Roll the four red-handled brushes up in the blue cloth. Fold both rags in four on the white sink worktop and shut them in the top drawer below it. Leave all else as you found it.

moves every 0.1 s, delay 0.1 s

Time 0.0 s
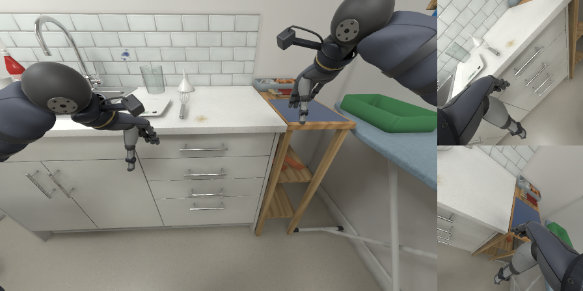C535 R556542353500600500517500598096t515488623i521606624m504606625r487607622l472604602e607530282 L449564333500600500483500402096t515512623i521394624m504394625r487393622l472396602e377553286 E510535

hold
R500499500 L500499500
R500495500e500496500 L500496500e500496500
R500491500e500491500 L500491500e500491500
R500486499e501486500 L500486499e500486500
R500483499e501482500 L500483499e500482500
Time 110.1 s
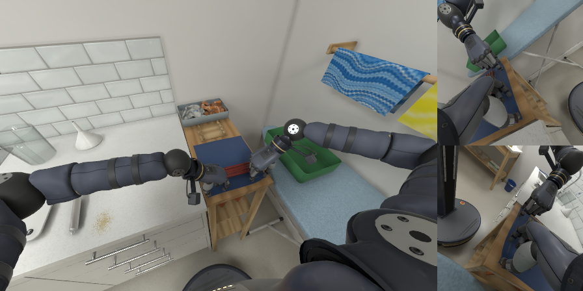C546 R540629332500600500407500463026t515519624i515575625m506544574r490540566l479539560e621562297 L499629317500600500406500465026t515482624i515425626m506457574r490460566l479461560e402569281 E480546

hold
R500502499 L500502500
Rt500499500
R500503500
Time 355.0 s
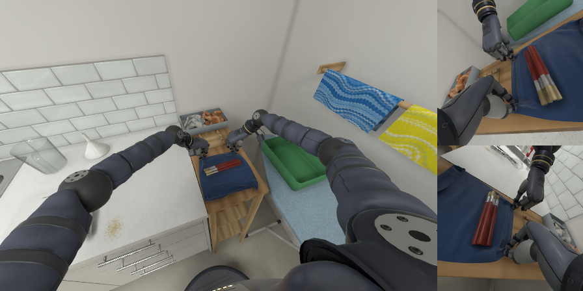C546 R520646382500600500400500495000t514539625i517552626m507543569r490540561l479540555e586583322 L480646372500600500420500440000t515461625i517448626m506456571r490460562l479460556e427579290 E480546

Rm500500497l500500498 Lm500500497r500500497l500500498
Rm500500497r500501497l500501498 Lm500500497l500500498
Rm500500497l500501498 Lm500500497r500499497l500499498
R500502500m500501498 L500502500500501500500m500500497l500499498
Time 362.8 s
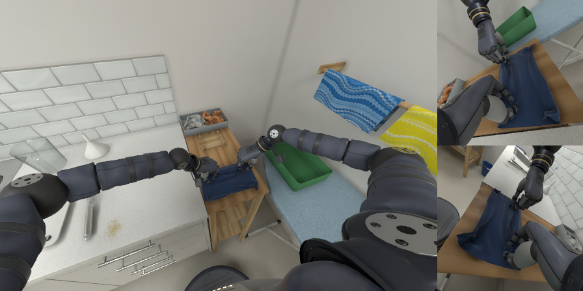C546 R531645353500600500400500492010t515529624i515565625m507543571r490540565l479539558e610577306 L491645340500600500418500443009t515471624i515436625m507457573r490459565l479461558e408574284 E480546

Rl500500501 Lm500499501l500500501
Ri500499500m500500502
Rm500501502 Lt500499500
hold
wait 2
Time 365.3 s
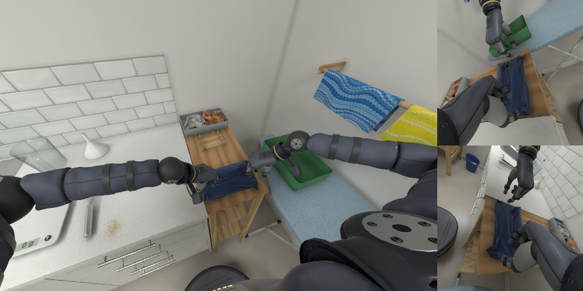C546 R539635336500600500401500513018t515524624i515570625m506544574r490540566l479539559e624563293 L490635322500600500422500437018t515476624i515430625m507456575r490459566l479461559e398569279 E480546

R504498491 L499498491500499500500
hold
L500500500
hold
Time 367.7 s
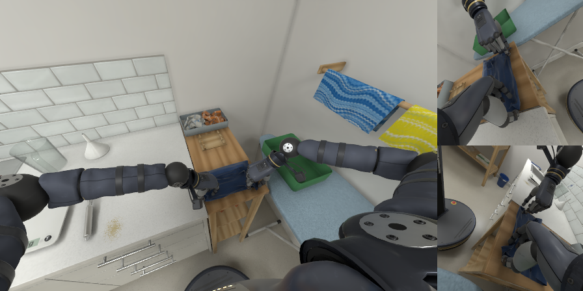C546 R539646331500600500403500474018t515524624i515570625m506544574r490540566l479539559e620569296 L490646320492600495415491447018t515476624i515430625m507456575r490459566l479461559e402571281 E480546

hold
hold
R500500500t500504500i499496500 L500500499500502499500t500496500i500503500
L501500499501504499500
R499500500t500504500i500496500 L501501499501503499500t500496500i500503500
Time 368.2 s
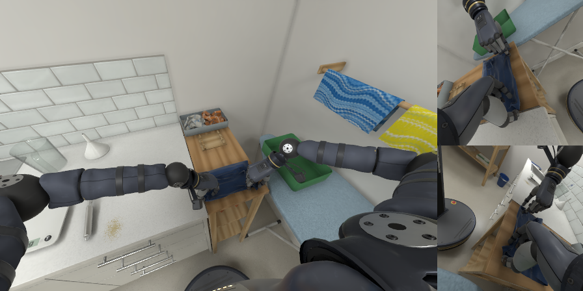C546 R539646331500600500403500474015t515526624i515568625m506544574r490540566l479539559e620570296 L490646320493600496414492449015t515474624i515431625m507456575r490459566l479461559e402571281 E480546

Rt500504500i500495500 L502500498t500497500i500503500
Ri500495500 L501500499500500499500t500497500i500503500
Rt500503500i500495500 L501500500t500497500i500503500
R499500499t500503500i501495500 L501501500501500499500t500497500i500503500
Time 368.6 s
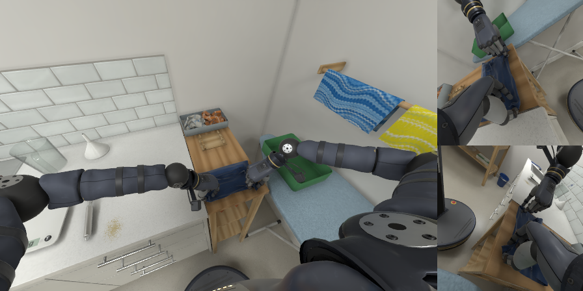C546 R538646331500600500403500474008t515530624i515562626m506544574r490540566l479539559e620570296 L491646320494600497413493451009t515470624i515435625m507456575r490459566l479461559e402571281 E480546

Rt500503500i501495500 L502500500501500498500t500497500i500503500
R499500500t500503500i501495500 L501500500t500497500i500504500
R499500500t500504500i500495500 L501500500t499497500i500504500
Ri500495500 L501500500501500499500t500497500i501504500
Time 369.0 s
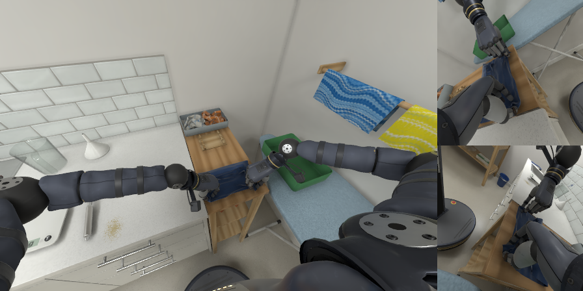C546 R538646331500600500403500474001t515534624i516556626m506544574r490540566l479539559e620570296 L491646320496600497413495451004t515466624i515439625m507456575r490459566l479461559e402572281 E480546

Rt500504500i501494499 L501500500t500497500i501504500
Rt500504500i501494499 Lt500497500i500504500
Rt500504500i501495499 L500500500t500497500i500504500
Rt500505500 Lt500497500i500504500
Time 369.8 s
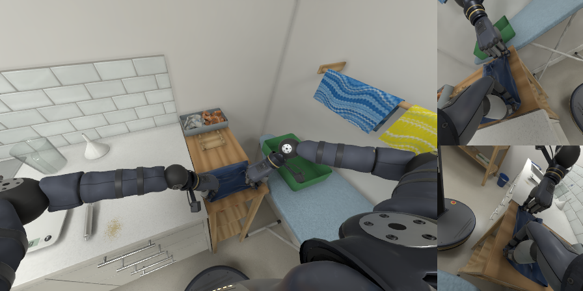C546 R538646330500600500403500474000t515538626i517551626m506544574r490540566l479539559e620570296 L492646320497600498413496450000t515461625i517446626m507456575r490459566l479461559e401572280 E480546

Rt502527489i504476488l501500497 Li501506498
Rm500500497r500500497 Lt500493499
Rm500500497r500500497l501501498 Lt501489496i501510497m500500499
Rm500500497r500500497l500500498 Lt502478493i503518493m500500497r500500497l500500497
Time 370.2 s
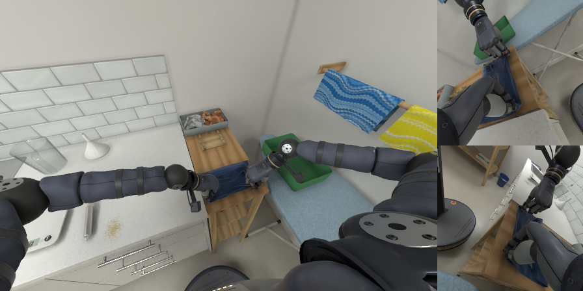C546 R538646330500600500403500474000t515539625i517550625m506544570r490540563l479539556e620570296 L492646320497600498413496450000t515462626i517449625m507456575r490459566l479461559e402572280 E480546

Rm500500497r500500497l500500498 Lt503471489i505524489l501500497
Rm500500497r500500497l500500498 Li505524489m500500497r500500497
R499499500m500500497l500501498 L500499500m500500497r500500497l501499498
R499496501500501500500m500500497r500501498l500501498 L500497500500499499500m500500497l500500498
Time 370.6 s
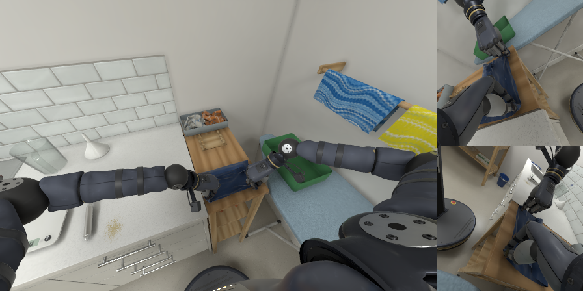C546 R538646330500600500403500474000t515539625i517550625m506544567r490540560l479540554e620570296 L492646320497600498413496451000t514461626i517450625m507456571r490460563l479461557e402572280 E480546

R499494502r500501498 L499494500m500500497r500500497l500500498
R500493503500501500500m500501498l500501499 L499493500501499499500m500500497r500500497l500500498
R500493503500502500500r499501499l500501499 L499493501501499499500m500500497l500499498
R500493503 L499494500501499499500m500500497r500499497l500499498
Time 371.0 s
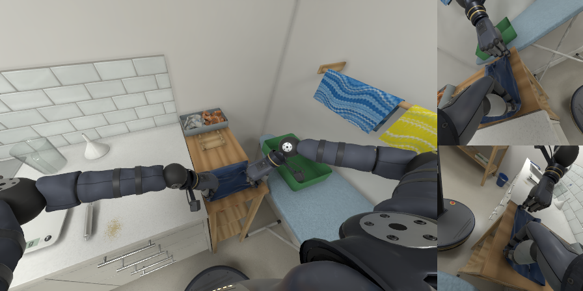C546 R538644331500600500403500476000t515539625i517550625m506544564r490541557l478541552e620569296 L492644320498600499414498449000t514461626i517450625m507456567r490460559l479460554e401572280 E480546

R499493503500501500500r500501499 L499494500m500500497l500499498
R499493503500501500500r500502499 L499493500500499499500m500499498
R500494502500502500500 L499493500500498499500m500499498r499499499l500499499
R500494502 L499493500
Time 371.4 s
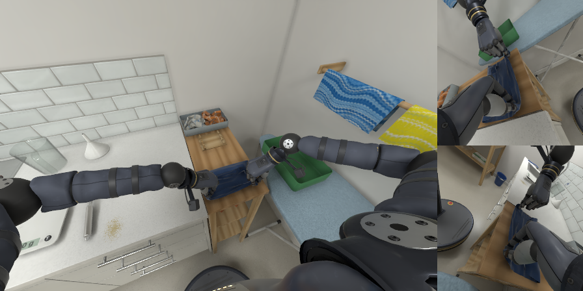C546 R538641333500600500403500478000t515539625i517550625m506545563r490542556l478542551e620568296 L491641320499600500414499448000t514461626i517450625m507456564r490459557l478459551e399571279 E480546

R499495502500501500500 L500495500r500498499
R499497501
hold
hold
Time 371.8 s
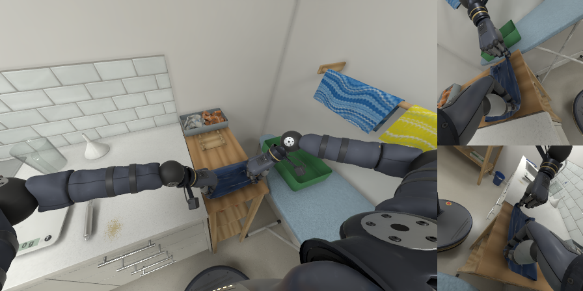C546 R537639333500600500402500479000t515539625i517550625m506545563r490543556l478542551e620568296 L491639320500600500415500447000t514461626i517450625m507455563r490457556l478458551e399570279 E480546

R500497503500501500500 L499497502501499499500
R499494505500502500500 L498493504e499493501
R498493507500502500500 L497492506500498500500
R497493507500502500500e498497504 L497492506
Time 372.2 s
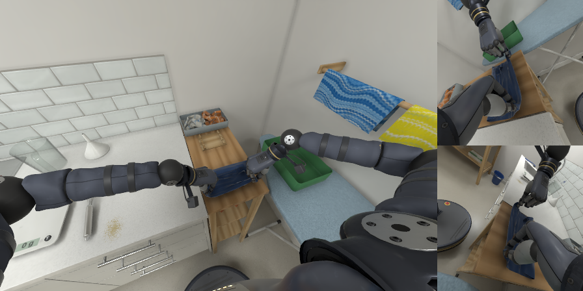C546 R537637335500600500402500481000t515539625i517550625m506545563r490543556l478542551e620568296 L491637322501600501416501446000t513461626i517450625m507455563r490457556l478458551e398569279 E480546

R498493507500502500500 L498493506500499500500
R498492508500502500500 L498492507500498500500
R498492508500502500500 L497492507500498500500
R498492508500502500500 L497491507
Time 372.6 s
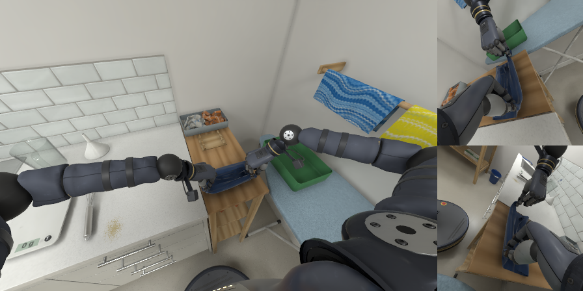C546 R536634339500600500401500484000t515539625i517550625m506545563r490543556l478542551e619567298 L490634325500600500417500444000t513461626i517450625m507455563r490457556l478458551e398566280 E480546

R497493509500502500500 L497493508500499500500
R496493511 L496493510
R496494512 L496494512
R496495513 L495495513
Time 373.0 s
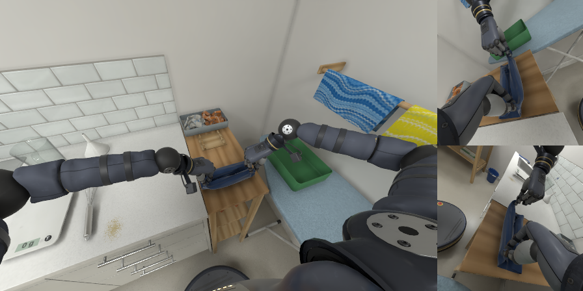C546 R535631343500600500401500486000t514539625i517550625m506545563r490543556l478542551e618568300 L488631328500600500418501443000t513461626i517450625m507455563r490457556l478458551e398564280 E480546

R495495514 L495496513
R494495514 L495495513
R495496514 L495496514
R495497514 L495497515
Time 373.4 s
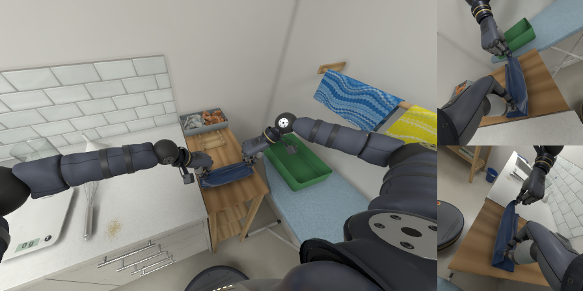C546 R533629348500600500401500486000t514539625i517550625m506545563r490543556l478542551e615570303 L486629334500600500418500443000t513461626i517450625m507455563r490457556l478458551e399563281 E480546

R494499515 L495499515
R494501516 L494502514
R494503516 L494504515
R494503516 L494504515
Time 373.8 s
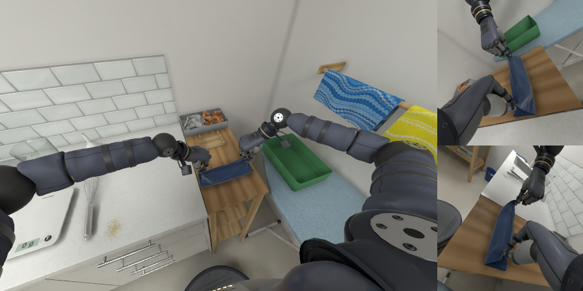C546 R530629355500600500401500486000t514539625i517550625m506545563r490543556l478542551e611572307 L484629340500600500418500443000t513461626i517450625m507455563r490457556l478458551e400564281 E480546

R494504516 L495503515
R495504516 L495504514e505501503
R495506514 L495506513
R495508512 L495508512
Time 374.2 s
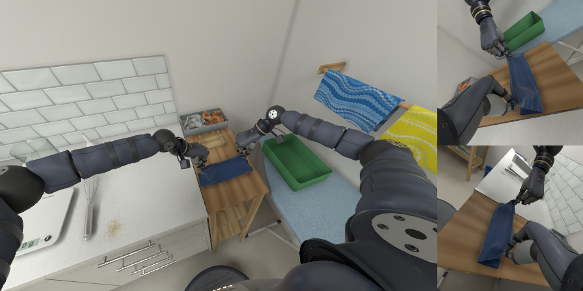C546 R528631362500600500401500486000t514539625i517550625m506545563r490543556l478542551e606575311 L481631347500600500418500443000t513461626i517450625m507455563r490457556l478458551e402565283 E480546

R496509511 L496509511
R497509511501501500500 L496509510
R496509510e491502507 L496509509
R496509509 L497509509501499500500
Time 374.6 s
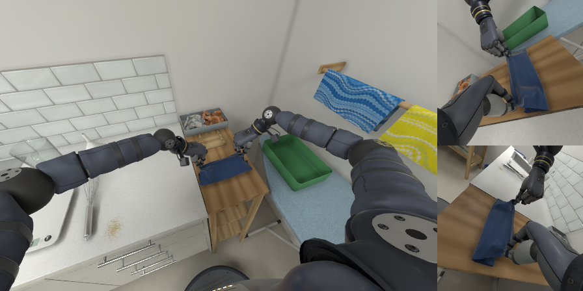C546 R526635367500600500401500487000t514539625i517550625m506545563r490543556l478542551e601578314 L480635352500600500418500443000t513461626i517450625m507455563r490457556l478458551e405568284 E480546

R497508508 L497509508
R498509507 L497508507
R498509506 L498508505
R498509504 L499509504
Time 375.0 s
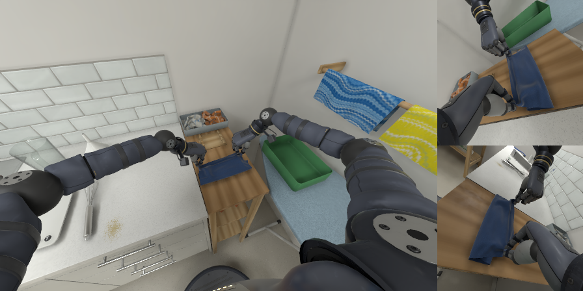C546 R525639370500600500401500487000t514539625i517550625m506545563r490543556l478542551e598579316 L478639355500600501418501442000t513461626i517450625m507455563r490457556l478458551e407571284 E480546

R499509504 L499509504
R498509503 L499509503
R498509503 L499509502
R499509502 L499509502
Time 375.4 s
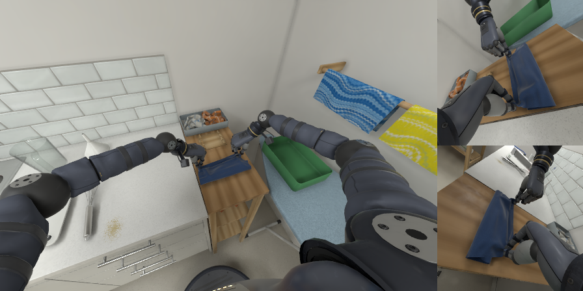C546 R524643372500600500401500487000t514539625i517550625m506545563r490543556l478542551e595581317 L478643356500600501418501442000t513461626i517450625m507455563r490457556l478458551e409575284 E480546

hold
hold
hold
R500500500
hold
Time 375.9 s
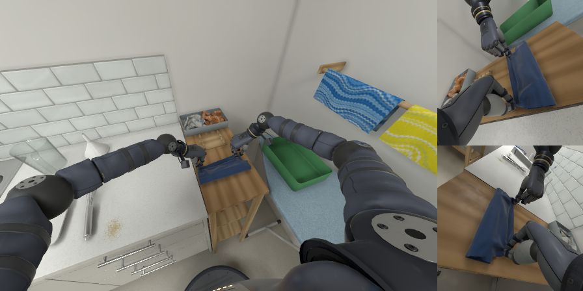C546 R524645373500600500401500487000t514539625i517550625m506545563r490543556l478542551e594582318 L478644357500600501418501442000t513461626i517450625m507455563r490457556l478458551e410576284 E480546

R499500501
R499500503 L499501502499500500500
R498500505 L498501504
R498500506 L498501506
R498500507499499500500 L498501507
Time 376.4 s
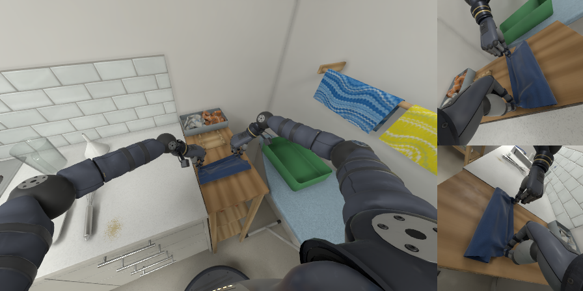C546 R524645374500600500401500487000t514539625i517550625m506545563r490543556l478542551e592582318 L477645358500600500418500442000t513461626i517450625m507455563r490457556l478458551e411576285 E480546

R497500508 L497501507
R497500508 L497501506500501500500
R498500507 L498501506
R498500505 L498500505
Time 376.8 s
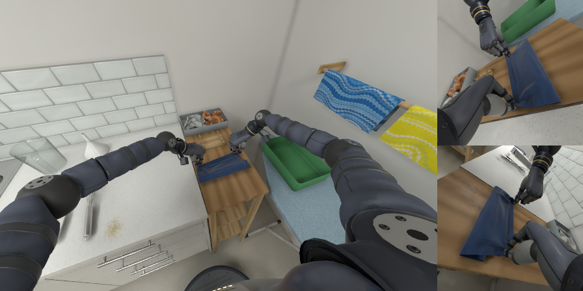C546 R523645377500600499401500486000t514539625i517550625m506545563r490543556l478542551e589583320 L476645361500600500418500443000t513461626i517450625m507455563r490457556l478458551e412577285 E480546

hold
hold
hold
hold
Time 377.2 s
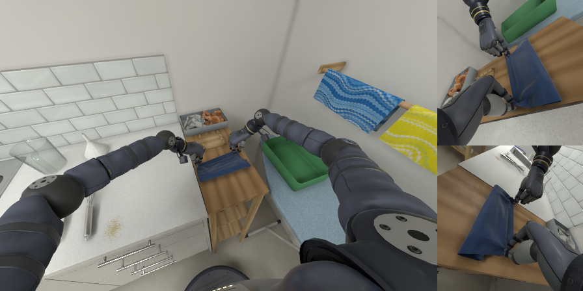C546 R522645378500600499401500486000t514539625i517550625m506545563r490543556l478542551e588583321 L476645362500600500418500443000t513461626i517450625m507455563r490457556l478458551e413578285 E480546

hold
hold
R502500500 L501500500
R504500501 L503500500
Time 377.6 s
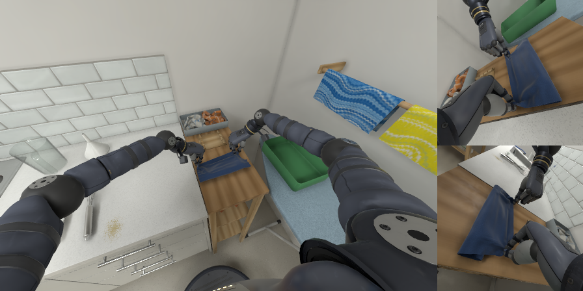C546 R522645378500600500401500486000t514539625i517550625m506545563r490543556l478542551e588583321 L476645362500600500418500443000t513461626i517450625m507455563r490457556l478458551e413578285 E480546

R505500501501501499500 L504500501499499501500
R504501501 L503500501
hold
R501500500
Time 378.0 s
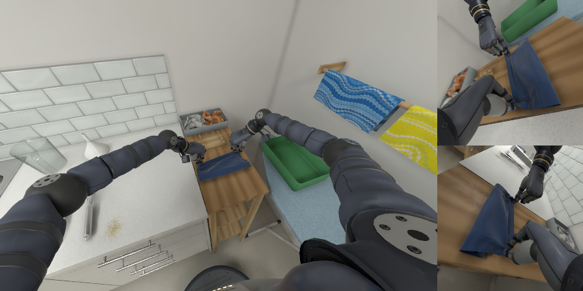C546 R524646379501600500401501487000t514539625i517550625m506545563r490543556l478542551e588583320 L477645362500600499418499442000t513461626i517450625m507455563r490457556l478458551e415577286 E480546

hold
hold
hold
Rt503525490i504477489 Lt504472489i504522489
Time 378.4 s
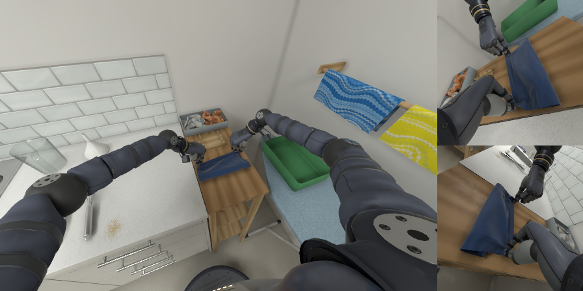C546 R524645379501600500401501487000t514539625i517550625m506545563r490543556l478542551e589583320 L477645362500600499418499442000t513461626i517450625m507455563r490457556l478458551e415577286 E480546

Rt502515494i502487494m500499503r500499502l500499501 Lt504482493i503513494m500501503r500501502l500501501
Rt501500498i499504499m500498507r500498506l501498505 Lt503500498i500496499m500502507r500503505l501502505
Rt501490500i498516501m500500507r500499506l500499505 Lt502513499i497485500m500501507r500501506l501503506
Rt501488500i498516500m500500506r500499504l500499504 Lt502515499i495483500m500500506r500501505l501501506
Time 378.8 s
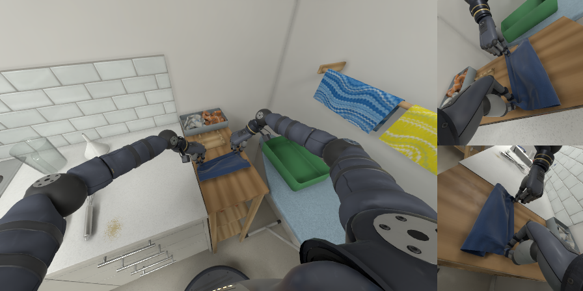C546 R524645379501600500401501487000t514539624i517553625m506543568r490541560l478540554e589583320 L477645362500600499418499442000t513459624i520448625m507457568r490459559l478460554e415577286 E480546

Rt500489500m500500502r500500502 Lt502513500i496487500m500499506
Rt500496500i500503500m500500502r500500502l500500502 Lt500505500i498496500m500500503r500500502l500500502
Rm500500502r500500502l501500502 Lt500501500i499500500m499500502r500500502l500500502
Ri500499500r500500502 Lt499499500l500500501
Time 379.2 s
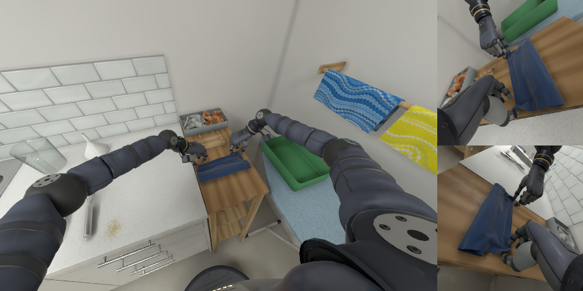C546 R524645379501600500401501487013t515527624i515567625m506544572r490541563l478540557e589583320 L477645362500600499418499442014t515473624i515433625m507456574r490459563l479461558e415577286 E480546

Rm500500502l501500501 Lt500499500m500500501r500500502
Rr500499501l500500501
Rr500499501 Lr500501501
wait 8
R501494500t500497500i500504500 L500494499t500503500i500497500e497494500
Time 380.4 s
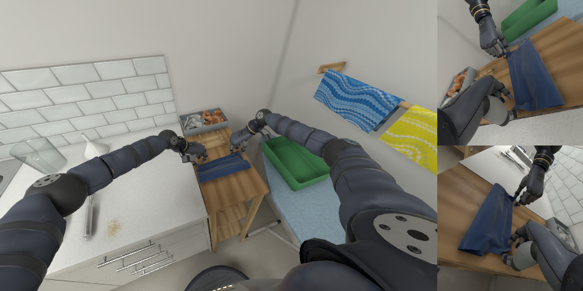C546 R524645379501600500401501487012t515527624i515566625m506544574r490540566l478540559e589583320 L477645362500600499418499442012t515472624i515433625m507457574r490460566l479461559e415577286 E480546

R501488500 L499489499e495490501
R501485500 L498486499t500503500
R501486500 L499488498
R501488499500503500500 L500488498500498500500
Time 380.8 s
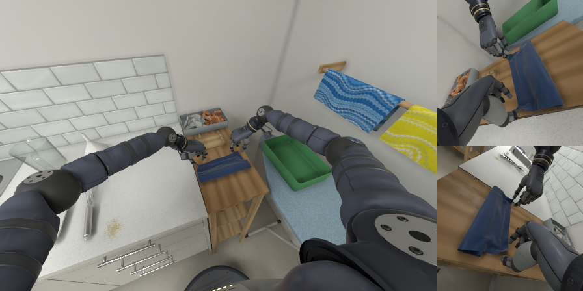C546 R525640379501600500401501487017t515525624i516570625m506544575r490540566l478540559e590580321 L476640362499600499418499442017t515476624i515431625m507457575r490460566l479461559e413573287 E480546

R502492498500506500500 L500491497500496500500
R503496496500509500500e513494494 L500494496500492500500
R503498495500512500500e515493493 L501497495500489500500
R503498495500514500500 L502499494501487499500
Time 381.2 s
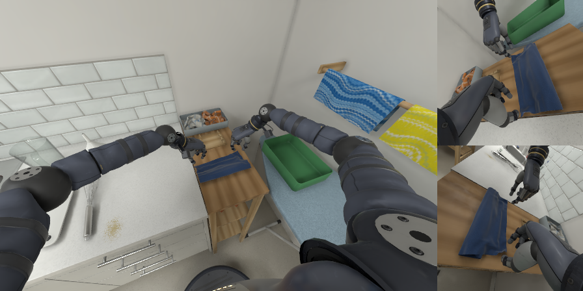C546 R526638378501600500400501497017t515525624i516570625m506544575r490540566l478540559e594579319 L476638361500600499424499435017t515476624i515431625m507457575r490460566l479461559e410571286 E480546

R503499494500515501500 L502499494501486500500
R502499494500516501500 L501499493500485500500
R503499494500516500500 L502498493499485500500
R503499493500516500500 L502499492499484500500e498491500
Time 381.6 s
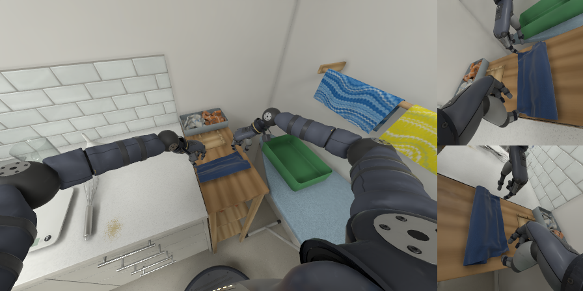C546 R527637375500600500403500523017t515525624i516570625m506544575r490540566l478540559e602576314 L477637358500600500441500419017t515476624i515431625m507457575r490460566l479461559e407565286 E480546

R503499493500517500500 L502499492500484500500e498492500
R503499493500517500500 L502499492500484500500
R503498494500517500500 L501499492500484500500
R503498494500517500500 L502498493500484500500
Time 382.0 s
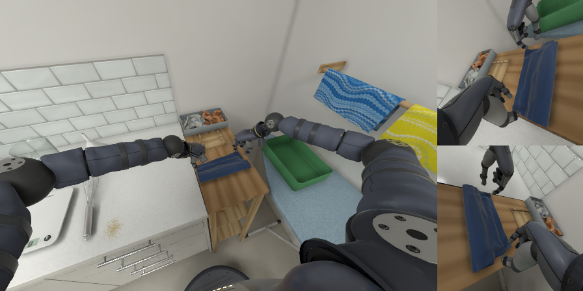C546 R528637373501600500410500543017t515525624i516570625m506544575r490540566l478540559e606574311 L478636355500600500459500409017t515476624i515431625m507457575r490460566l479461559e407563286 E480546

R503499493500517500500 L502499493500484500500
R503499493500516501500 L502499493500485500500
R503499495500515501500 L502499494500485500500
R502499495499515500500 L502499494500486500500
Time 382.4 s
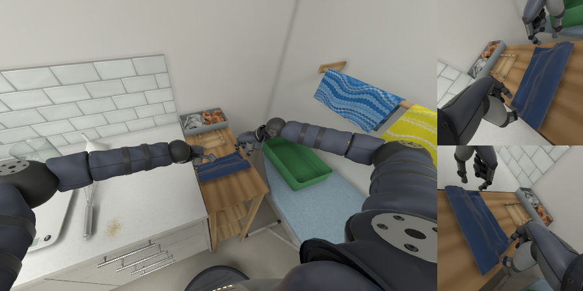C546 R530636370500600500425500566017t515525624i516570625m506544575r490540566l478540559e611572307 L479636352500600500484500401017t515476624i515431625m507457575r490460566l479461559e408566286 E480546

R502499495499514500500 L502499494500488500500
R502499495500513500500 L501500494500489500500
R503499495500512500500 L501500495500489500500
R502499495500511500500 L501499495500489500500e507501503
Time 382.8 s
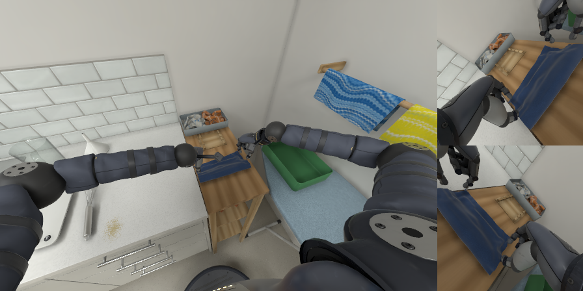C546 R530636368500600500438500578017t515525624i516570625m506544575r490540566l478540559e612572306 L479636349500600500499500400017t515476624i515431625m507457575r490460566l479461559e410567286 E480546

R502499496500510500500 L501499495500490500500e506498503
R501500496500510500500 L501499495500491500500
R502500497500509500500 L501499496500492500500
R500499498500505500500 L500500498500495500500
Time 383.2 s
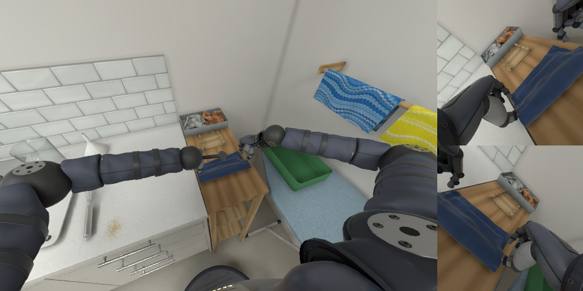C546 R531636366500600500450500587017t515525624i516570625m506544575r490540566l478540559e612573305 L480636347500600501514500401017t515476624i515431625m507457575r490460566l479461559e412568287 E480546

hold
L500500500
R500500500
L500500500
R500502499500501500500 L500502500
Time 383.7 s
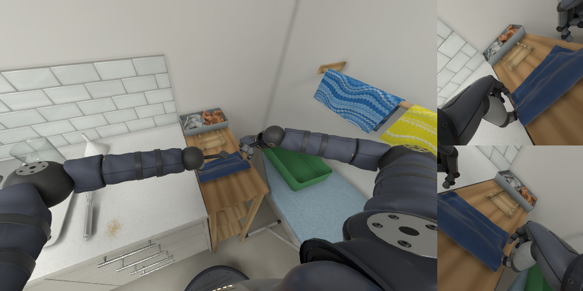C546 R531636366500600500453500588017t515525624i516570625m506544575r490540566l478540559e612573305 L480636347500600500517500401017t515476624i515431625m507457575r490460566l479461559e413568288 E480546

R499505499500503500500 L501505500500499500500
R499506498500503499500 L501506500500498500500
R499506499500503499500 L501506500
R499505499500502500500 L501505500500499500500
